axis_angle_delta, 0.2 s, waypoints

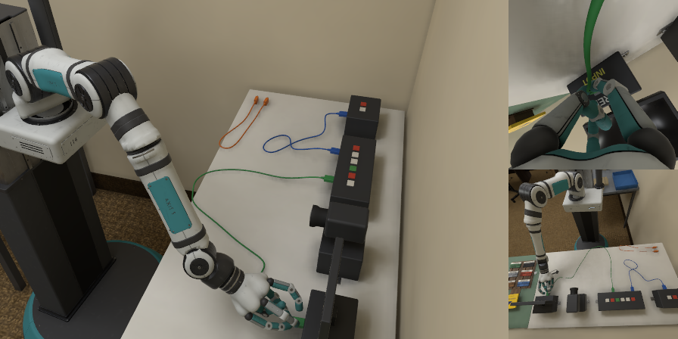R 803 -189 48, 80 9 -60, 59 7 80, 48, tips 0 28 100, 5 -5 145, 20 28 147, -20 28 147, -12 -4 149. Base. Camera 950 -763 1012, -28 70 -66, 93 37 0

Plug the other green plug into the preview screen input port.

position: 1.1 0.1 0.4; rotation: 0.15 -0.99 -0.02 2.0; thumb: 0.0 0.0 0.0; index: 0.3 0.7 0.0; middle: 0.0 0.0 0.0; ring: 0.0 -0.1 -0.1; little: 1.9 0.7 -1.2
base: 0.0 0.0 0.0
